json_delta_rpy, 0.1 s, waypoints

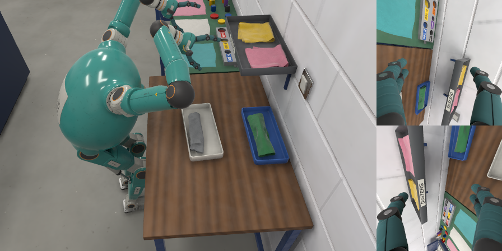R 448 -157 337, 82 -1 -58, -58 0 -82, 125, tips 0 -72 146, 12 71 147, -12 71 147. L 455 139 341, 82 -1 -57, 57 -2 82, 126, tips 0 72 146, 12 -71 146, -12 -71 147. Base. Camera 89 -1152 1045, 18 65 -74, 96 -27 -1

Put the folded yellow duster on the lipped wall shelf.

{"done": true}
